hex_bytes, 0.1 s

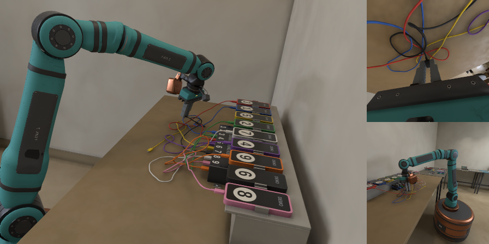R 51 447 1210, -20 97 16, -64 0 -77, 12. Camera 513, 4 37 93, 100 -10 0

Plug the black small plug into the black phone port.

80184D79685980196FFFC
